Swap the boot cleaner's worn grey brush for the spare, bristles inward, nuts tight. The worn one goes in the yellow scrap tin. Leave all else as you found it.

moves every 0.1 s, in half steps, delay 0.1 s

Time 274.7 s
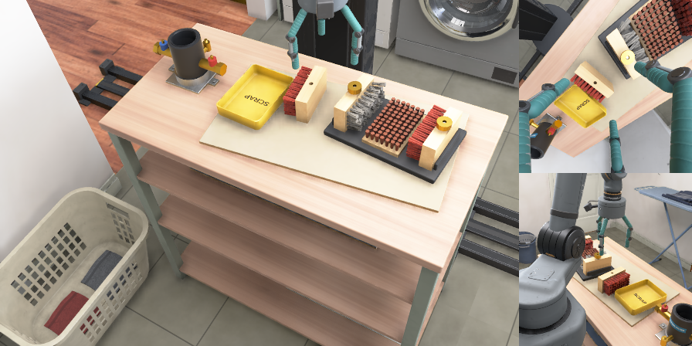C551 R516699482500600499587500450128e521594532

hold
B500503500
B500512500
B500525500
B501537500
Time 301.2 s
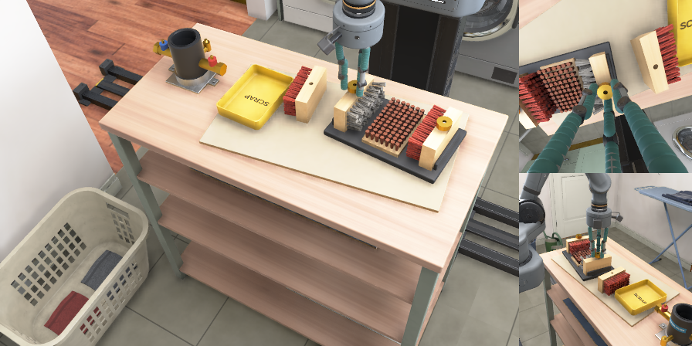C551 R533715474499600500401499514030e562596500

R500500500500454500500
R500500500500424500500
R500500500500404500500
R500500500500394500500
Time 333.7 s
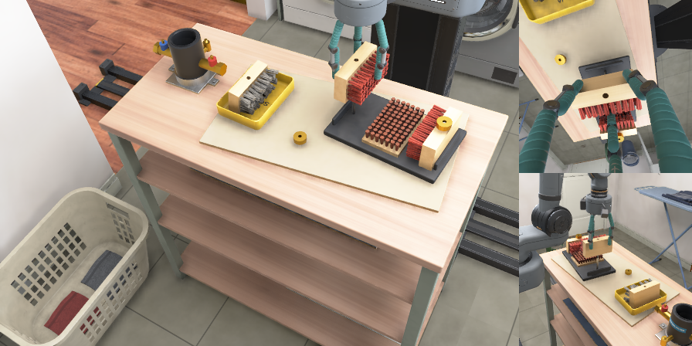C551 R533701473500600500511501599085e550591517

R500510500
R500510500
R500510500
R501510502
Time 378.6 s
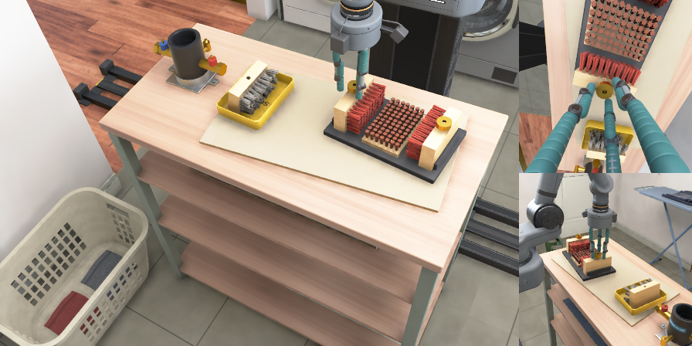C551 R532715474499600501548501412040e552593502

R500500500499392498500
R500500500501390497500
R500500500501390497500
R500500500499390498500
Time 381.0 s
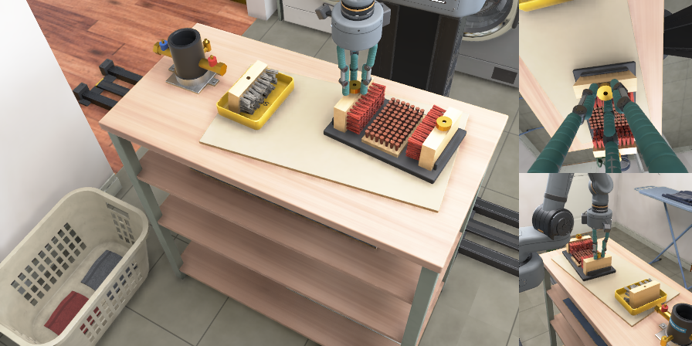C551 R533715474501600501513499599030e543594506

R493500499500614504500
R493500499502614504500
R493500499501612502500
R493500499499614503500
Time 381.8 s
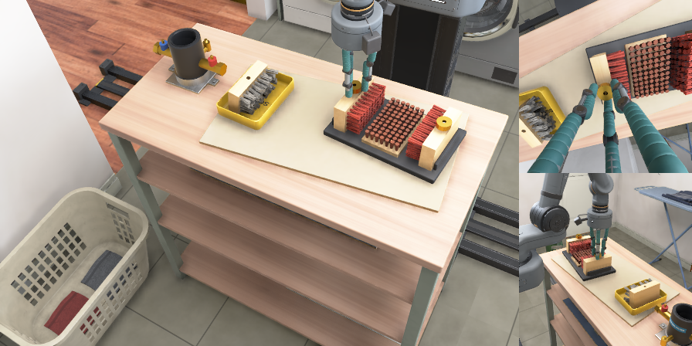C551 R533715474501600501597500477030e548593503

R493500499500614504500
R495500498500612504500
R495500498500614504500
R495500498500614504500
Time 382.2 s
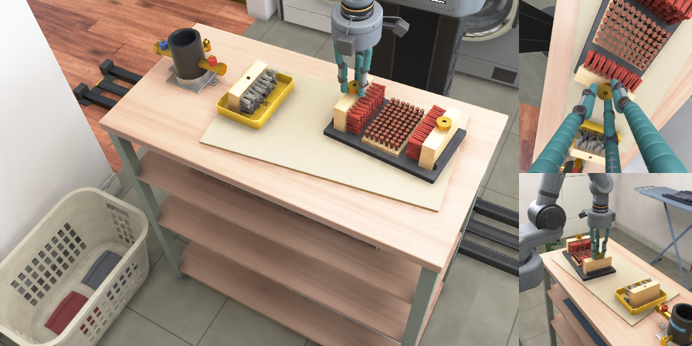C551 R533716474500600501548501412030e550593502

R495500498499612503500
R495500498499614503500
R495500498502614504500
R495500498502614504500
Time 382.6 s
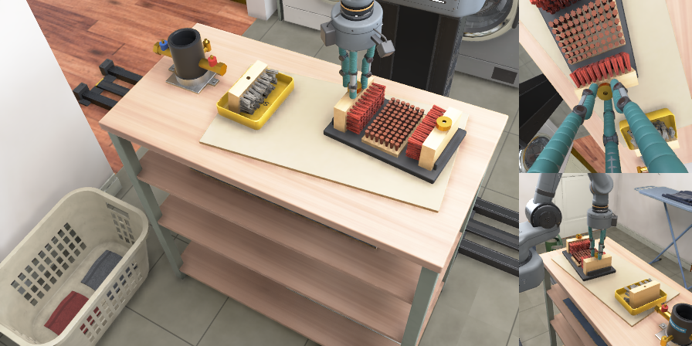C551 R533716474501600501467501406030e553594501

R495500498500612504500
R495500498500612504500
R495500498500608504500
R495500498499598503500
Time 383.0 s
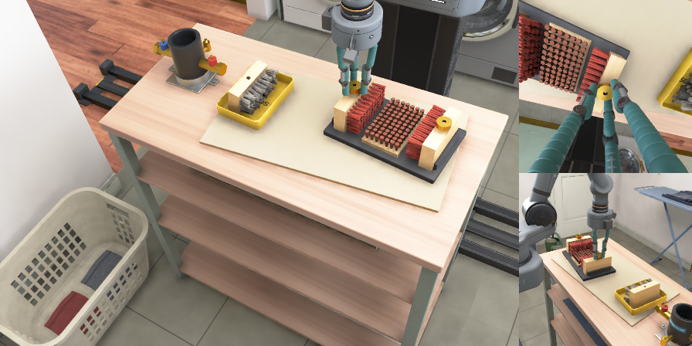C551 R533716474500600501408501462030e556594500

R495500498501574502500
R495500498501538502500
hold
hold
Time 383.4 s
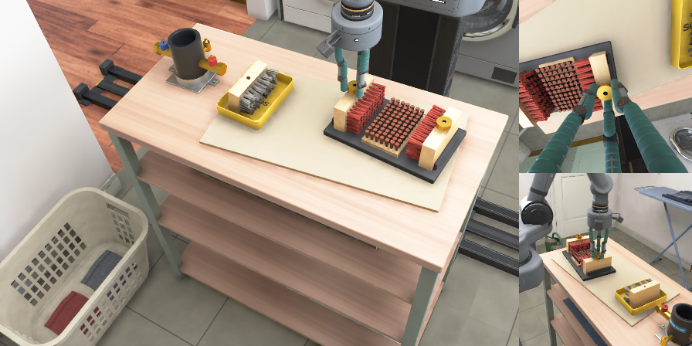C551 R532716474500600501401500512030e557595499

R500500500500500500500
hold
hold
hold
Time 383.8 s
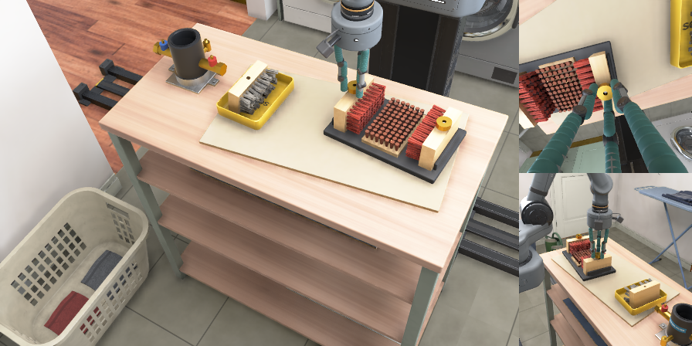C551 R532716474500600501401500512030e557595499

R500500500500500500510
hold
hold
hold
hold
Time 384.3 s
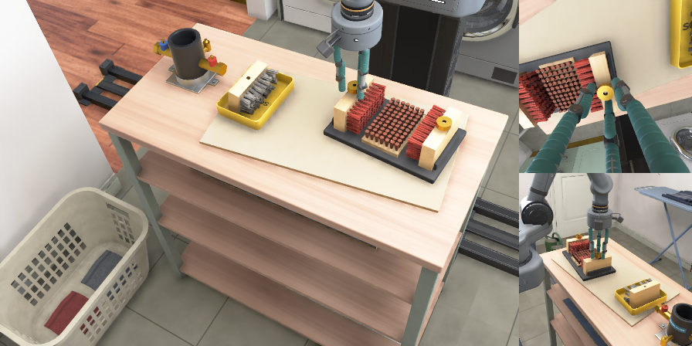C551 R532716474500600501401500512040e557595499

R497500499501478502500
R496500500500444500500
R496500500500414500500
R498500501499398498500
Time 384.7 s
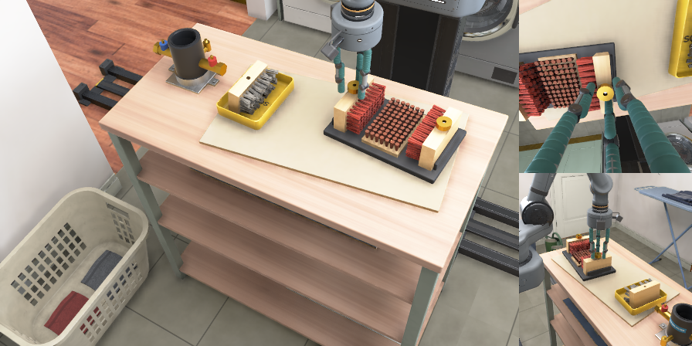C551 R532716474500600501400500493040e557595499

R500500500499392498500
R500500500499390498500
R500500500499390498500
R500500500499390498500
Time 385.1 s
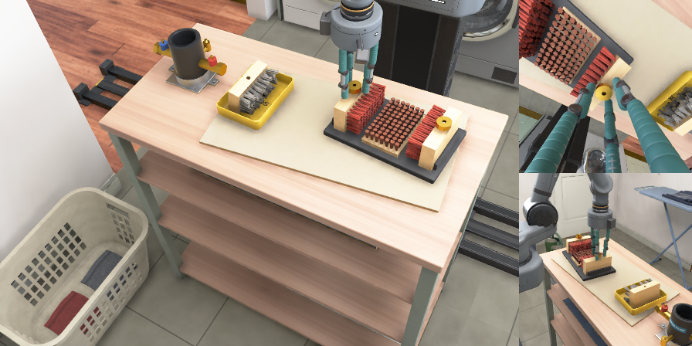C551 R532716474499600501436500423040e555594500

R500500500499390498500
R500500500499390498500
R500500500501388497500
R498500501501390497500
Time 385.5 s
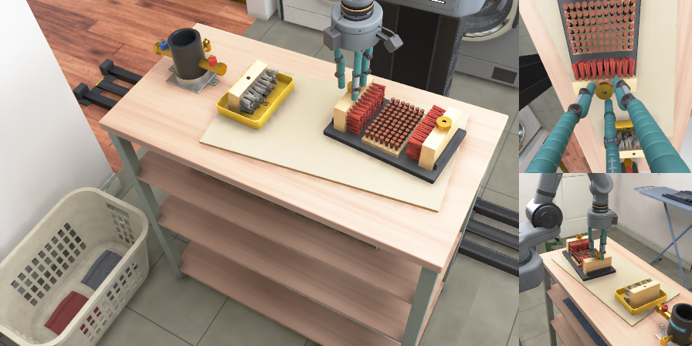C551 R532716474499600500515501401040e552593501

R498500501499392498500
R500500500499390498500
R500500500499390498500
R500500500499390498500
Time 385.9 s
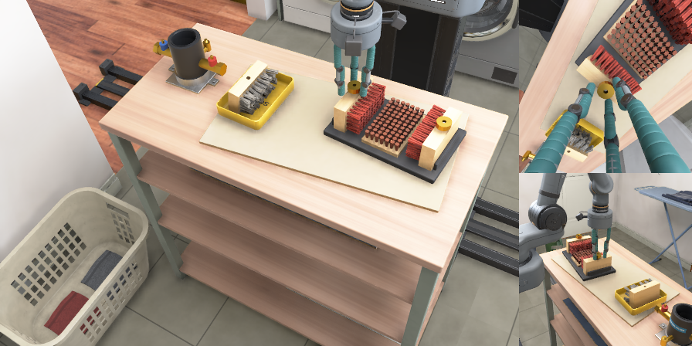C551 R532715474499600501583501445040e549593503

R500500500501390497500
R500500500501390497500
R500500500499390498500
R500500500499390498500
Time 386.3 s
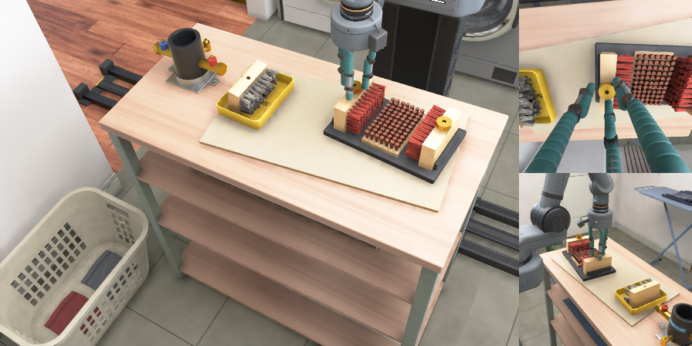C551 R532716474500600501597500524040e546593504

R498500501500390500500
R497500499500390500500
R499500498501390497500
R500500500501390497500
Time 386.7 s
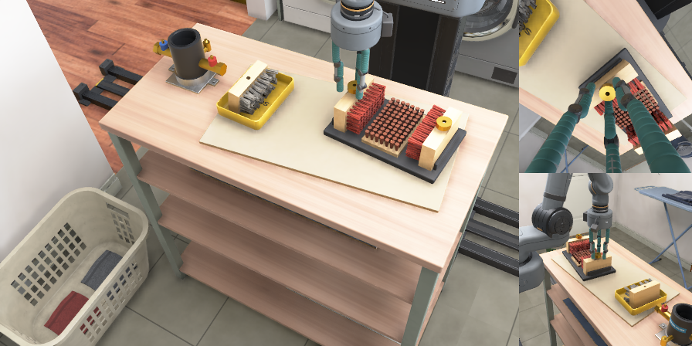C551 R532716474499600500546500589040e544593506

R501500502501398497500
R500500500499412498486
R500500500499440498500
R500500500500476500500
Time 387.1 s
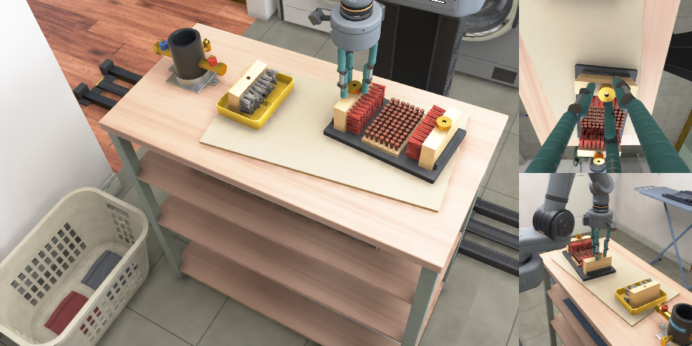C551 R532716474500600501472499596040e541594507

hold
hold
hold
R494500500500502500495
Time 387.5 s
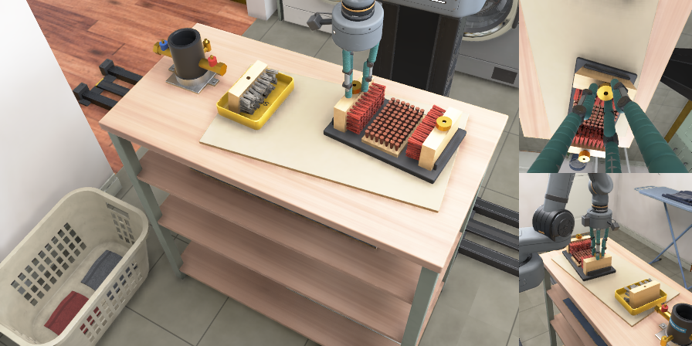C551 R533716474500600501462499592031e541594507

R494500500501526502500
R494500500501560502500
R494500500499588503500
R494500500499604503500
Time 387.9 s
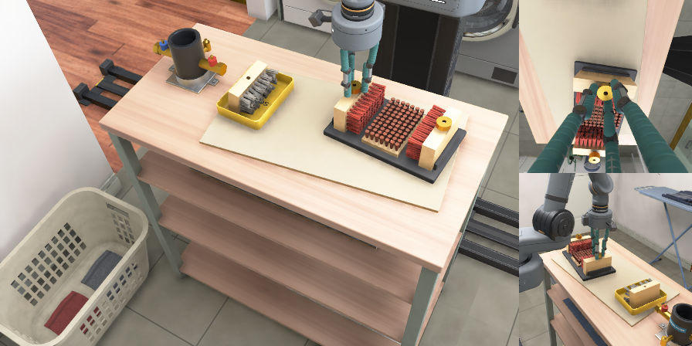C551 R533716474500600501482499598030e542594507

R494500500501610502500
R494500500501612502500
R494500500502614504500
R494500500502614504500
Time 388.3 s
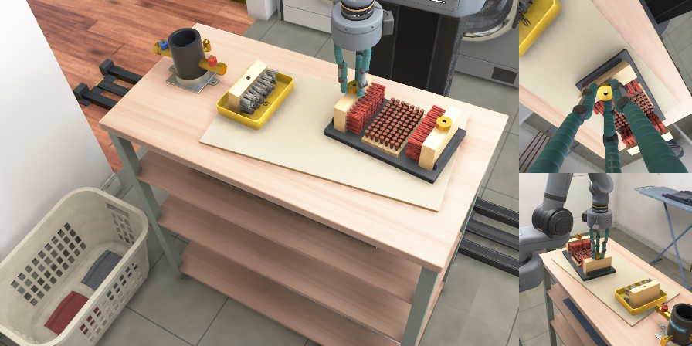C551 R533716474500600500557500582030e543593506

R493500499501612502500
R493500499501612502500
R493500499501614502500
R493500499501614502500
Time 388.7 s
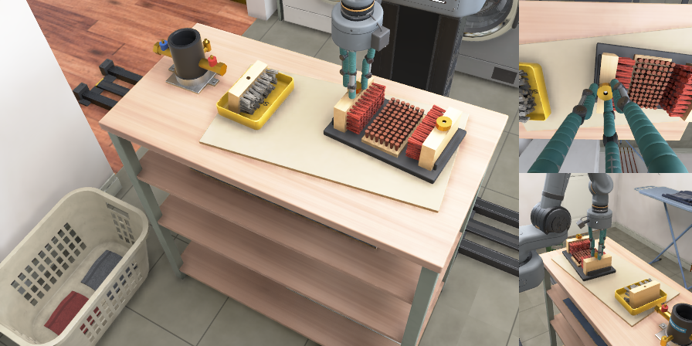C551 R533716474500600501599500512030e546593504

R493500499500612504500
R493500499500614504500
R495500498499614503500
R495500498499614503500
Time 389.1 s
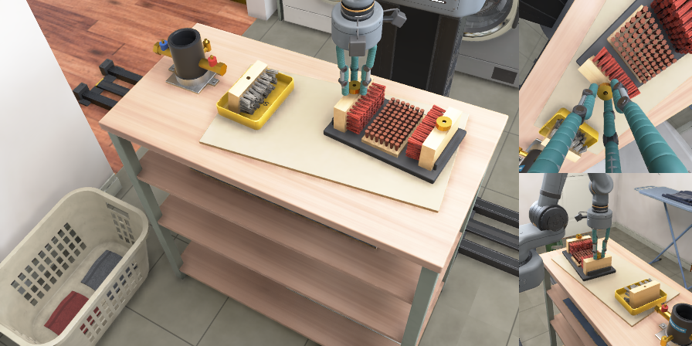C551 R533716474500600501575500434030e549593503

R495500498500612504500
R495500498502612504500
R495500498502614504500
R496500500500614504500
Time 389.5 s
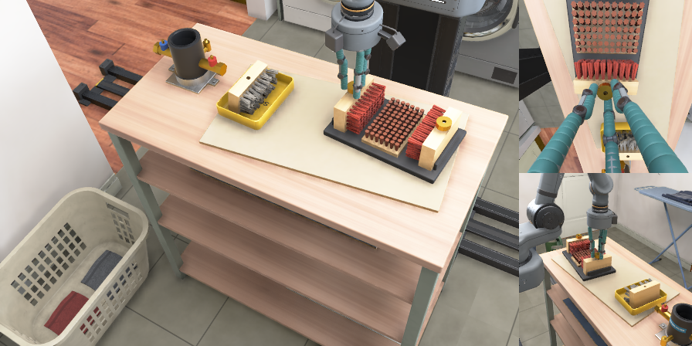C551 R533716474500600501502501400030e551593501

R496500500500614504500
R496500500499614503500
R496500500499614503500
R496500500502612504500
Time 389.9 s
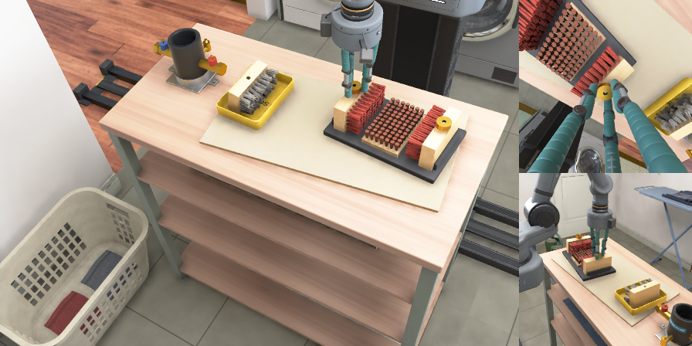C551 R532716474500600501427501432030e554594500

R496500500502606504500
R496500500501594502500
R496500500499562503500
R496500500501526502500
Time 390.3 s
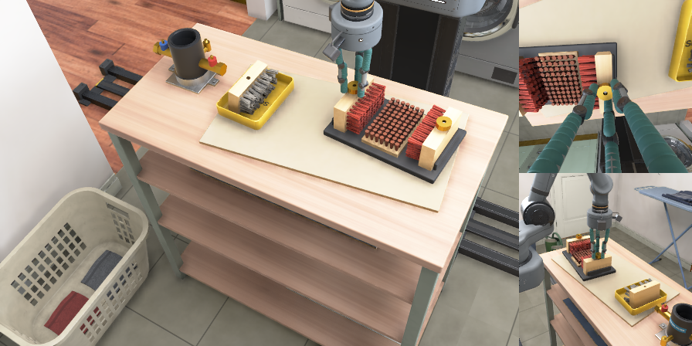C551 R532716474500600501400500502030e556595499

hold
hold
R498500501500500500500
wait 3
R500500500500500500500
hold
hold
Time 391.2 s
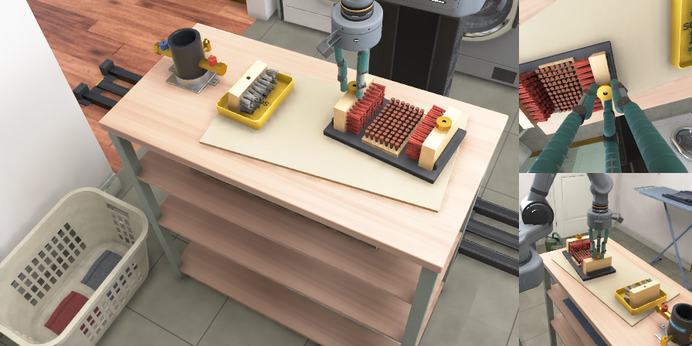C551 R532716474500600501401500512030e557595499

hold
R500500500500500500510
hold
hold
hold
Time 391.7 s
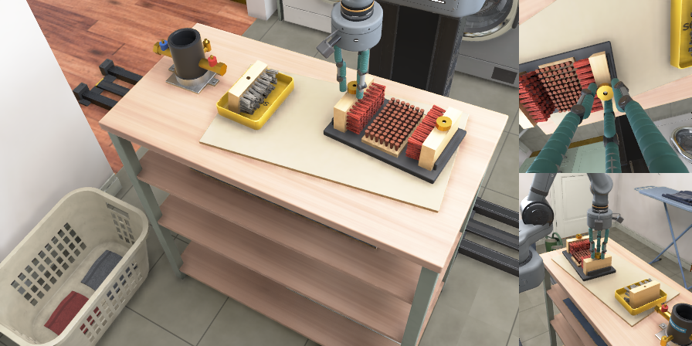C551 R532716474500600501401500512037e557595499

hold
R498500501501476502500
R496500500500440500500
R497500499500412500500
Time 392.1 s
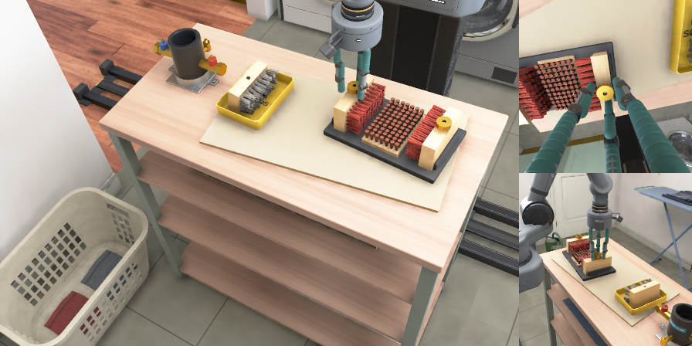C551 R532716474500600501400500498040e557595499

R497500499499398498500
R500500500499392498500
R500500500499390498500
R500500500499390498500
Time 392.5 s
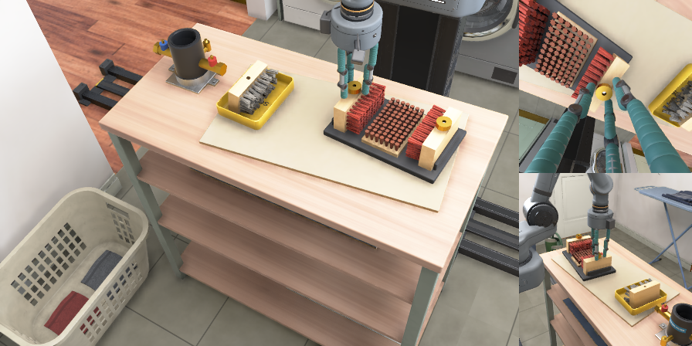C551 R532716474499600501430500429040e555594500

R498500501499390498500
R498500501499390498500
R500500500501390497500
R500500500501388497500
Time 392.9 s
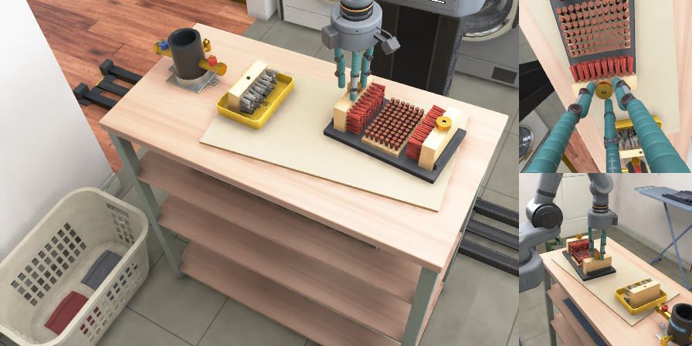C551 R532716474499600501506501400040e552593501

R500500500499390498500
R500500500499390498500
R500500500499390498500
R500500500499390498500
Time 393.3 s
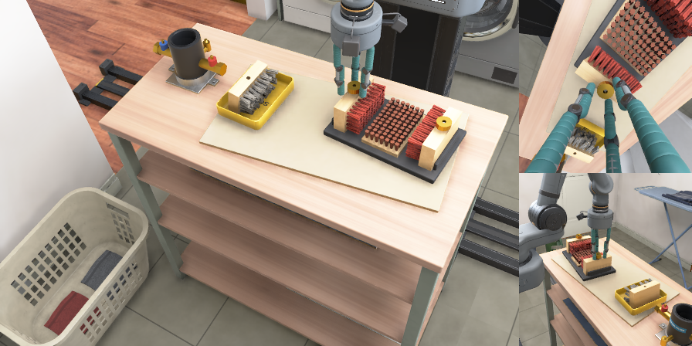C551 R532716474499600501579501438040e550593502

R500500500501392497500
R500500500501390497500
R498500501499390498500
R498500501499390498500
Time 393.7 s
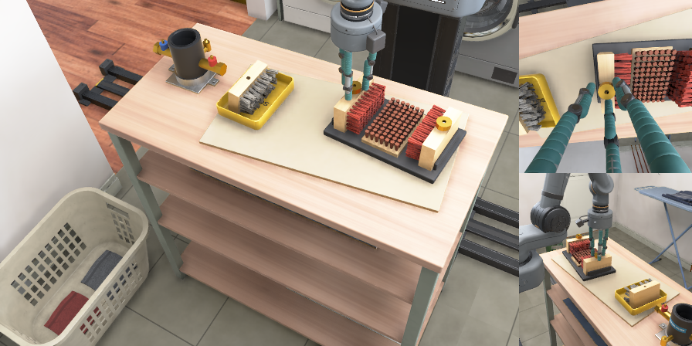C551 R532716474500600501599500517040e547593504

R500500500499390498500
R500500500501390497500
R499500498502390499500
R500500500500390500500
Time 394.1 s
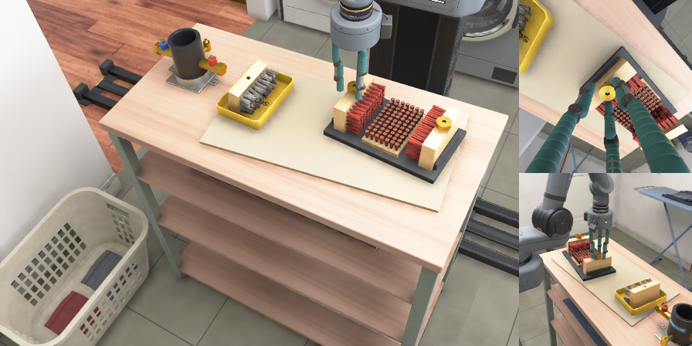C551 R532716474500600501554499584040e544594505

R501500502499390498500
R500500500501398497500
R500500500501412497481
R500500500499444498500
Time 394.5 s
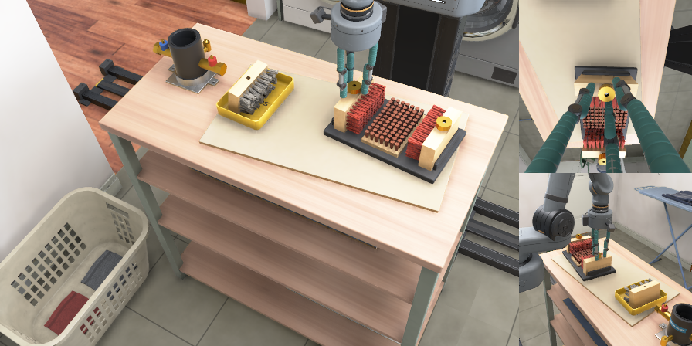C551 R532716474499600501478499598040e542594506

hold
R496500502
hold
hold
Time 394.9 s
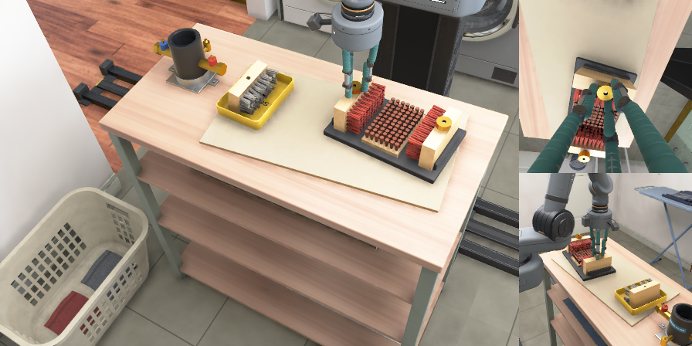C551 R533716474500600501462500592030e541594507

hold
R494500500501514502500
R494500500501530502500
R494500500501550502500
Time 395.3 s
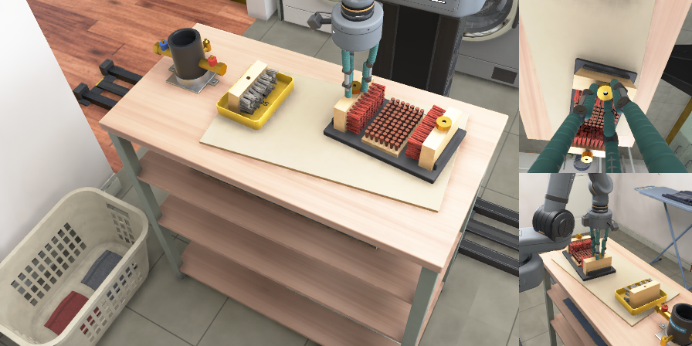C551 R533716474500600501468500595029e541594507

R494500500501568502500
R494500500501578502500
R494500500502580504500
R494500500502580504500
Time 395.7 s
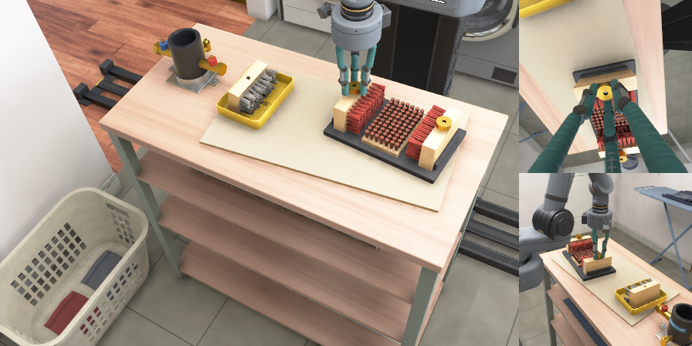C551 R533716474501600500517500599029e542594506

R494500500502580504500
R494500500502580504500
R494500500502578504500
R494500500502578504500
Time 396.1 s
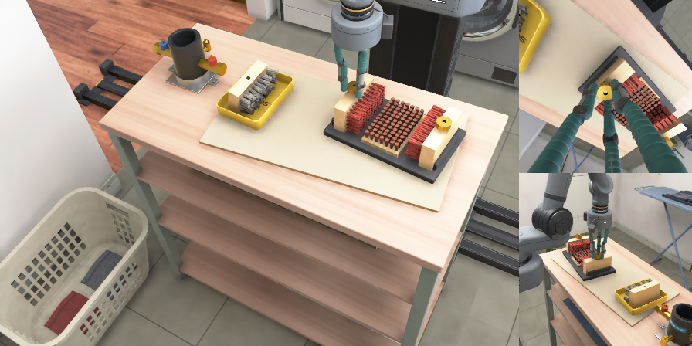C551 R533716474500600500569500573029e543594506

R494500500501580502500
R494500500501580502500
R494500500501580502500
R494500500502580504500
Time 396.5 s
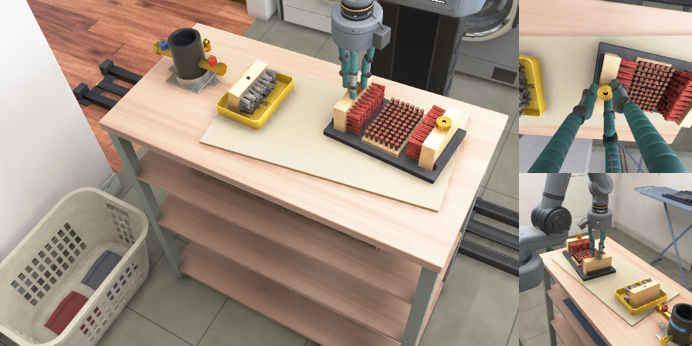C551 R533716474500600500597500523029e545593505

R494500500502580504500
R494500500501580502500
R494500500501580502500
R494500500501578502500
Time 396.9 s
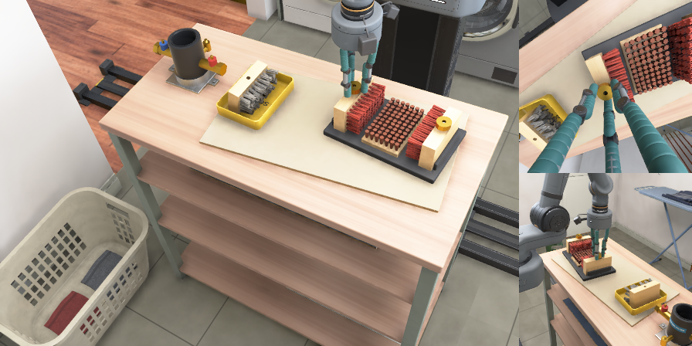C551 R533716474500600500594500466029e547593504

R494500500502580504500
R494500500502580504500
R494500500501578502500
R494500500501580502500
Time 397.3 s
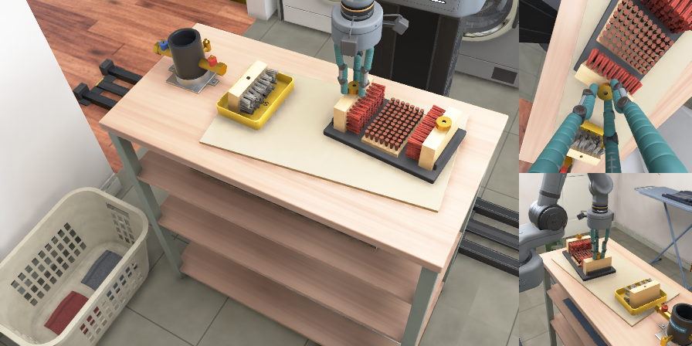C551 R533716474500600500560500420029e549593503

R496500500501580502500
R496500500502580504500
R496500500502578504500
R496500500501580502500
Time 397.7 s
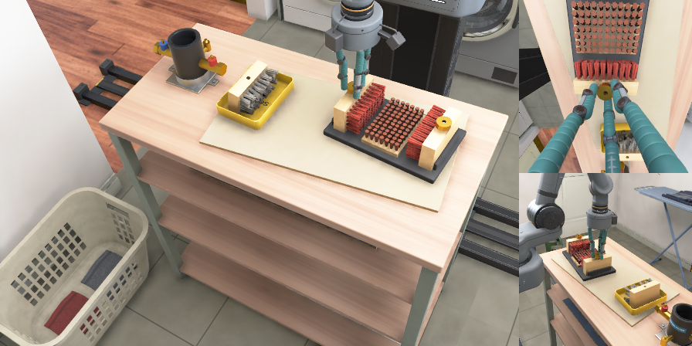C551 R533716474500600500506500400029e551593502

R496500500501580502500
R496500500501580502500
R496500500502580504500
R496500500503578503500
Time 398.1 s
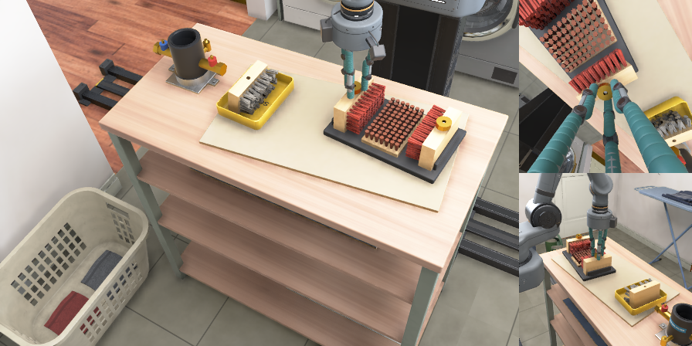C551 R532716474500600500450500413029e553594501

R496500500501578502500
R496500500501580502500
R496500500501580502500
R496500500501578502500
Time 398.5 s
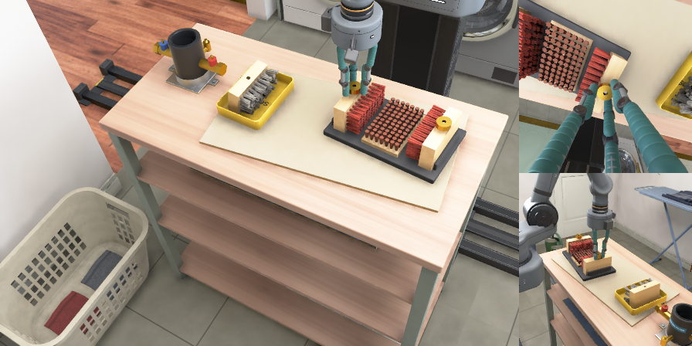C551 R532716474500600500411500455029e555594500

R496500500502578504500
R496500500502566504500
R496500500501550502500
R496500500501530502500
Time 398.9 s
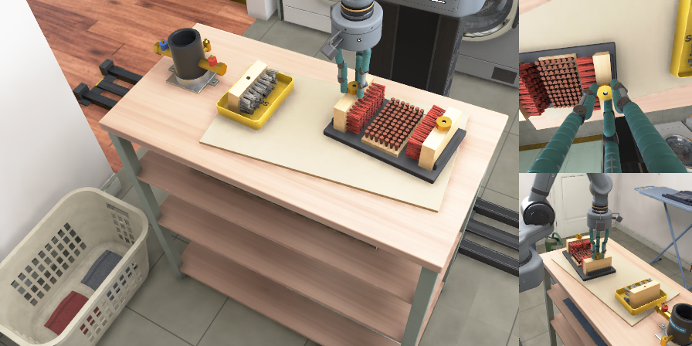C551 R532716474500600500400500504029e556594499

R496500500503514501500
hold
hold
R500500500500500500500
hold
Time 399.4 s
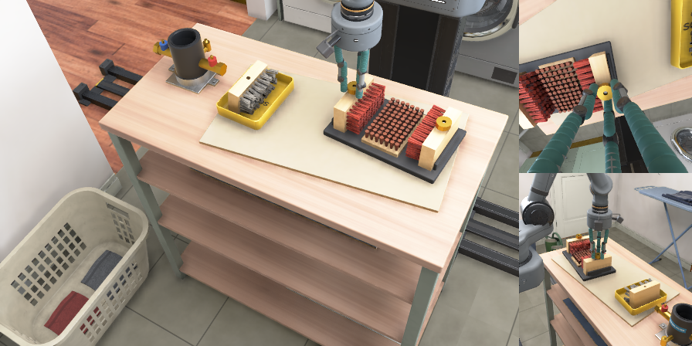C551 R532716474500600500401500512029e556595499

hold
hold
R500500500500500500510
hold
hold
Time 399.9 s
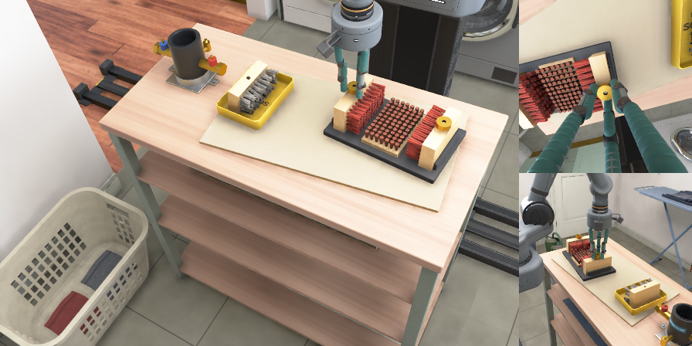C551 R532716474500600500401500512031e557595499

R500500500
R498500501500494500500
R497500499501466502500
R497500499501432502500
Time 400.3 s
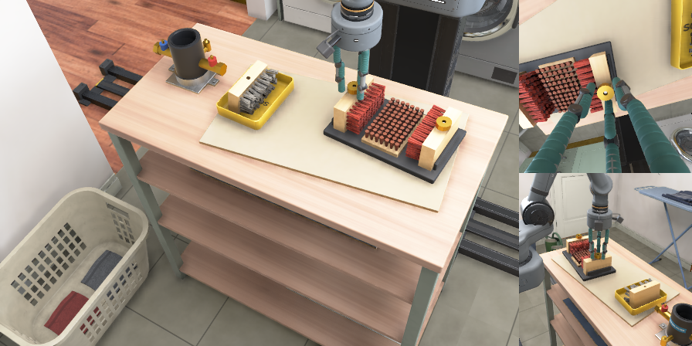C551 R532716474500600500401500510040e557595499

R498500501500408500500
R498500501501394497500
R498500501501390497500
R500500500499390498500
